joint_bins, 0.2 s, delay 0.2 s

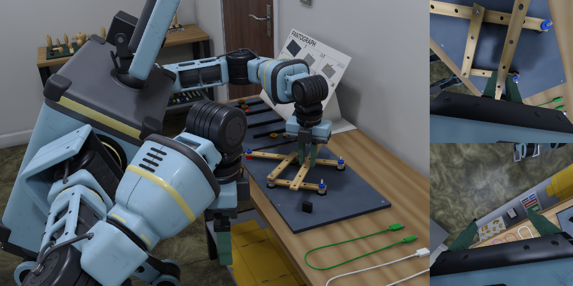R joints 145 81 -81 125 -67 114 -130, 349 -384 231, 0 -1 -100, 0 100 -1, 110. L joints 123 20 -87 83 91 -94 -50, 561 74 88, -1 0 -100, 91 -41 -1, 19. Torso joints 342. Base. Camera 386 -995 744, -6 88 -48, 100 3 -8

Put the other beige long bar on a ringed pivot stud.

128 128 128 128 128 128 128 255 127 112 127 106 125 129 113 0 128 128 128 128
